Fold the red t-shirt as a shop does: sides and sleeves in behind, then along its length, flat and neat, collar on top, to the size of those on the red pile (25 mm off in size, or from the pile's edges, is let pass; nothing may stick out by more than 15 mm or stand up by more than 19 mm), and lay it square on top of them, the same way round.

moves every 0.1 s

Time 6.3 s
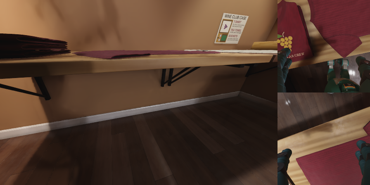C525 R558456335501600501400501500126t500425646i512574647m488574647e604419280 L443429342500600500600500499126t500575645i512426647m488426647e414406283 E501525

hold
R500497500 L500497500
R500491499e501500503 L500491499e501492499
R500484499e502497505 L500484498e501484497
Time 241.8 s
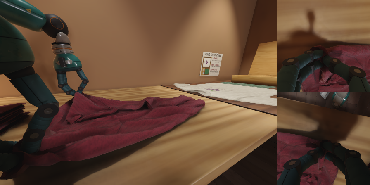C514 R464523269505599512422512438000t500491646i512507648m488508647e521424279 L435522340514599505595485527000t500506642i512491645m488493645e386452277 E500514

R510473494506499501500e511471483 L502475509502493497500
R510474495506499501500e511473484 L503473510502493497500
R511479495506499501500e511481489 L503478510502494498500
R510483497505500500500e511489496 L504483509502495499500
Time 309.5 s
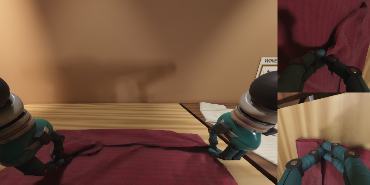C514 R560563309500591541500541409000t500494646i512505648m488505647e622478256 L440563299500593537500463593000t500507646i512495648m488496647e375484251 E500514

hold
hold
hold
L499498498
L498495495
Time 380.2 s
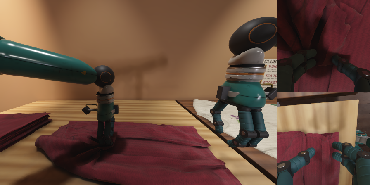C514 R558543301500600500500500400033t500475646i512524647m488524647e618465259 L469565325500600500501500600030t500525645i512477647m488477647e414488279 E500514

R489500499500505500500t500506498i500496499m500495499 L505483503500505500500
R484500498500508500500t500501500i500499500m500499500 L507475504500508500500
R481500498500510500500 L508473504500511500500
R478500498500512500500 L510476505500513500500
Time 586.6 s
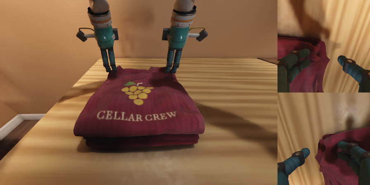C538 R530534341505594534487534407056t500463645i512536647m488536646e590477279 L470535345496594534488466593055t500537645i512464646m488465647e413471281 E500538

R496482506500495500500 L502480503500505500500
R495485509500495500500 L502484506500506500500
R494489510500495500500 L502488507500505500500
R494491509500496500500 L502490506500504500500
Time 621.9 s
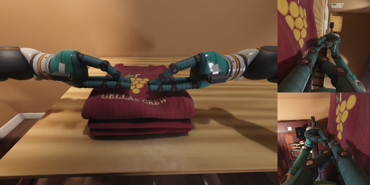C538 R511528299401514500514599500000t500519641i512522658m488523658e618508243 L488528299599514500514401500000t500484642i512480657m488480657e380502246 E500538

R500511500t500516483m500492499e498503500 L500511500
R500512501t500516483m500494499 L500512500t500481482
R500514500m500493499 L500513499
R500512500t500516484 L500512500
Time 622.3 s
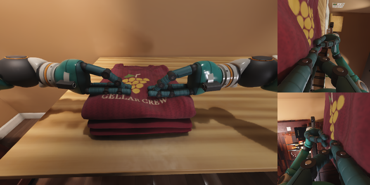C538 R511533299401514500514599500000t500518640i512521658m488521657e616510242 L488533298599514500514401500000t500484641i512480657m488481657e381505245 E500538

R500512499t500516486i500492499m500492499 L500512500t500479483i500506499m500506499
R500511499t500517487i500492499m500491499 L500511500t500478484i500507499m500507499
R500509500t500518488i500491499m500491499 L500510500t500480486i500508499
R500508500i500490499 L500508500t500480486i500509499m500509499
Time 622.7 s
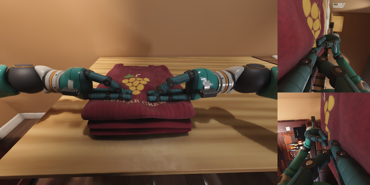C538 R510537299401514500514599500000t500519642i512520658m488521658e615513242 L488537298599514500514401500000t500483643i512480657m488480657e383508245 E500538

R500506500t500518488i500488498m500488498 L500505500t500479485i500511498m500510498
Rt500518488i500487498m500488498 Lt500479486i500512498m500512498
Rt500521485i500485497m500486498 Li500514497m500514498
Rt500519487i500483496m500485498 Lt500481487i500516497m500514497
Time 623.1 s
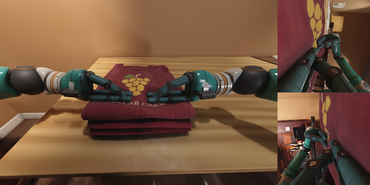C538 R510538299401514500514599500000t500521643i512520658m488523658e614513242 L488538299599514500514401500000t500480643i512479657m488479658e383509245 E500538

Rt500517488i500482496m500483497 Li500517496m500517496
Rt500516489i500482496m500477495 Lt500482487i500519495m500519495
Rt500517488i500484496m500475494 Lt500483489i500521494m500521495
Rt500517489i500483495m500475493 Lt500484489i500522494m500521494
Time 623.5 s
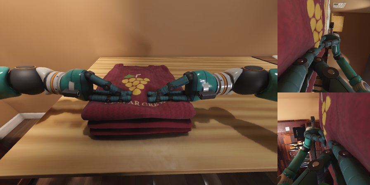C538 R510538299401514500514599500000t500519644i512516657m488519657e614513242 L488538299599514500514401500000t500479644i512482656m488482657e383509245 E500538

Ri500482495m500475493 Lt500484489i500522494m500521494
R500499500t500517489m500483496 L500499500t500486491i500523493m500522494
R500496500t500514490i500482495m500489498 L500496500i500524493m500523493
R500492501t500514491i500481495m500490498 L500492501i500525493m500524493
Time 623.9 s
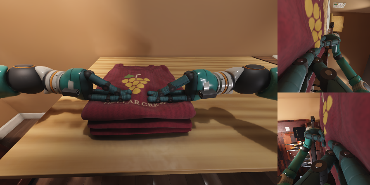C538 R510537299401514500514599500000t500521644i512517656m488520657e615513242 L488537298599514500514401500000t500479644i512484656m488484656e383508245 E500538

R500488501i500480495m500490498 L500488501i500526492m500525493
R500485501i500479494m500493499 L500485500i500525493m500526492
R500483500i500486497m500493499 L500483500i500513498m500516497
R500483498i500493499m500493499 L500483498i500510499m500510498
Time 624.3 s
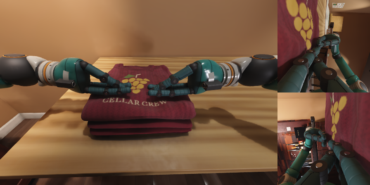C538 R510530299401514500514599500000t500522643i512518657m488521657e617510242 L488530298599514501514401500000t500479644i512482657m488482657e381505245 E500538

R500487492i500495499m500493499 L500488492i500508499m500508499
R500492487i500495499 L500493486i500509499
R500497484t500512491i500494500 L500497484t500486490i500505499m500510499
R500499485t500511491 L500498485t500487490m500511499
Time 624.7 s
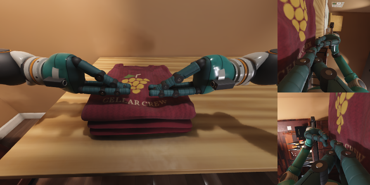C538 R511527293401514500514599500000t500523642i512523658m488523657e620508240 L488527293599514501514401500000t500479643i512477658m488479658e378503243 E500538

R500500488 L500500488i500510499m500511499
R500499491t500512489i500490499m500492499 L500500491t500486488
R500500495t500513488i500488499 L500500495t500485487i500509499
Rm500493500 Lt500485487i500508499m500510499
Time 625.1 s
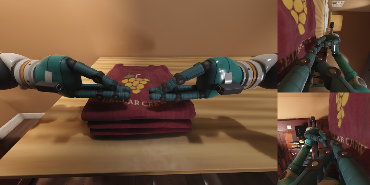C538 R511527290401514500514599500000t500522642i512522658m488522657e621507237 L489527290599514501514401500000t500480643i512478658m488479658e377502241 E500538

Rt500514487 Lt500485487
Rt500515486m500495500 Lt500481483i500508499
R500501500t500514486i500491499m500493499 L500501500t500481482i500507499m500509499
R500504500t500516484m500492499 L500504500t500484485
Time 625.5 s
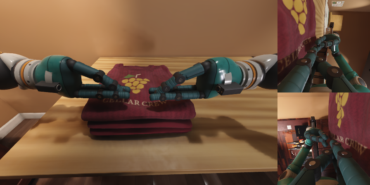C538 R511527290401514500514599500000t500520642i512521658m488522658e621508237 L488528290599514500514401500000t500480642i512478658m488479658e377503241 E500538

R500507499t500517484m500489499 L500507500t500482483i500507499
R500510499t500518483m500491499 L500510499t500480481i500506499m500508499
R500512499t500517483 L500512499t500484485
R500513499t500515485i500492499 L500513499t500485485
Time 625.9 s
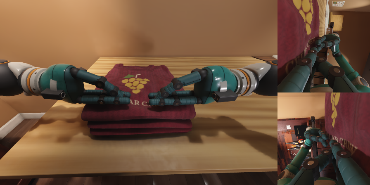C538 R511532289401514500514599500000t500520641i512520658m488521658e620510237 L488532289599514500514401500000t500481642i512479658m488480658e378505240 E500538

R500514499t500515484i500493499m500492499 L500514499t500484484m500507499e503505500
R500513499m500493499 L500514499t500484484i500505500
R500512499t500516485i500493499m500492499 L500512500t500483485m500507499
R500510499t500518486i500493499e498502500 L500510499t500482485i500505499m500507499
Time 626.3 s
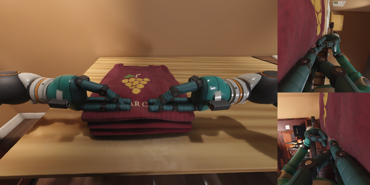C538 R510537289401514500514599500000t500518641i512519657m488519657e619513235 L488538289599514500514401500000t500482642i512480658m488481657e379508239 E500538

R500508499t500518487i500492499m500492499 L500507500t500482487i500506499m500508499
Rt500519487m500491499 L500504500t500481487i500507499
R500502500t500519488i500492499m500489498 Lt500481488i500507499m500509499
R500501500i500490498m500488498 Li500509499
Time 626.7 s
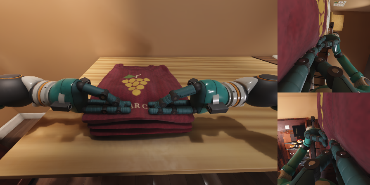C538 R511539289401514500514599500000t500520643i512520658m488520657e618513235 L488539289599514500514401500000t500480643i512479658m488479658e380509239 E500538

Rt500517488i500488498m500486497 Lt500483488i500511498m500512498
Rt500519486i500486498m500484497 Lt500479484i500513498m500514498
Ri500485497m500482496 Li500517497m500516497
Rt500519486i500483496 Lt500481486m500517496
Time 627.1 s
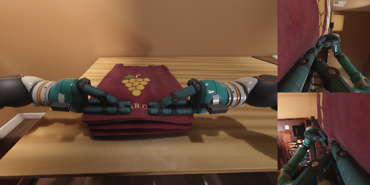C538 R510539289401514500514599500000t500521643i512520657m488519657e618513235 L488539289599514500514401500000t500478643i512479658m488479658e380509239 E500538

Ri500481495m500481495 Lt500482488i500519496m500520495
Rt500519487i500480495m500481494 Li500520495
R500501500i500480494 L500501500i500521495m500516496
R500503499i500479494m500479494 L500503499t500485490i500522494m500517496
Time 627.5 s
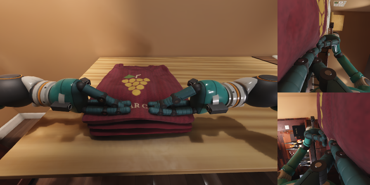C538 R511539289401514500514599500000t500522643i512518657m488516656e618513235 L488539289599514500514401500000t500478643i512481657m488482657e380509239 E500538

R500504499t500518488i500479493m500477493 L500505499i500522494m500518496
R500505499t500515489i500482494m500475492 L500505499t500484489i500523493m500519495
R500505499t500516488i500482494 L500504499t500486490i500524493m500520495
Rt500514490i500481494m500474492 Lt500485490i500524493m500521495
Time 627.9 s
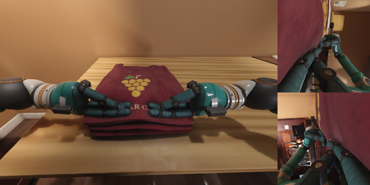C538 R510541288401514500514599500000t500522643i512515655m488515656e618514235 L488541288599514500514401500000t500478643i512484656m488483656e380510238 E500538

Rt500516489i500481494m500473492 Li500525493m500522494
Ri500480494m500476494 Lt500483488m500522494
Rt500517488i500480494 Lt500485489i500525493m500522494
Rt500516489i500479494m500474493 Lt500483488i500526492m500523494
Rt500517488i500479494m500475493 Lt500484489i500527492m500524494
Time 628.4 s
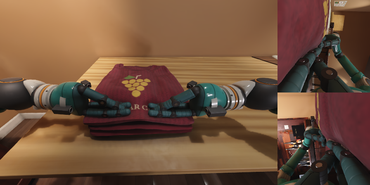C538 R510541288401514500514599500000t500521643i512514655m488516657e618514235 L488541288599514500514401500000t500479644i512485656m488484656e380510238 E500538

Rt500516489i500478494m500473492 Lt500482487i500528491m500524494
Rt500517488 Lt500483488i500529491m500526492
Rt500516489m500472491 Lt500482487i500530490m500529491
Rt500517488m500471491 Lt500483488i500530490
Rt500517489i500477493m500470490 Lt500481487i500532489m500530490
R501499500t500520485i500476493m500469489 L501499500t500482488m500531490
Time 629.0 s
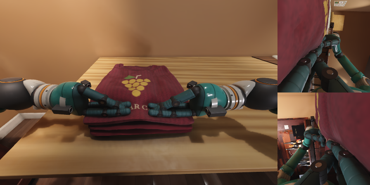C538 R510541288401514500514599500000t500521644i512514656m488514656e618514235 L488541288599514500514401500000t500481645i512488656m488487656e380510238 E500538

R500493500t500521484i500475493 L501493500t500481487i500532488m500531489
R500487501t500521485m500468489 L500487500t500482488m500528491
R500481501t500518488i500473492m500468488 L500482501t500481487m500511497
R500478502t500518487i500488497m500486496 L499478502t500482488i500512497m500504499
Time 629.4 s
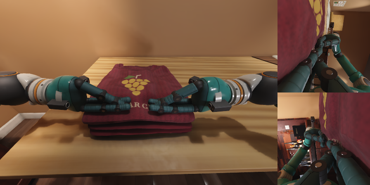C538 R511536288401514500514599500000t500520644i512514656m488513656e620512236 L489536288599514501514401500000t500481645i512489656m488487656e379507239 E500538

R503476504t500517488i500494499m500494499 L497476503t500481487i500504499m500503499
R507478506t500519487i500494499m500496499 L493478506t500482488i500503499m500506499
R515484509t500516489i500494499m500496499 L486484509t500483488i500506499m500505499
R521489512i500492498m500495498 L479490512i500505498m500509499
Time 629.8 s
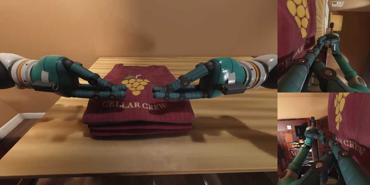C538 R514527291401514500514599500000t500523643i512519657m488518657e622506237 L485527291599514501514401500000t500477643i512483657m488481657e376501240 E500538

R524494513i500492497m500492497 L476494513t500486490i500503498
R524496513t500512491i500490497 L476497513t500487491m500509499
R524497513i500491497m500492498 L476498512t500488491i500504498
R524498512 L475498512i500505499m500511498e496492499
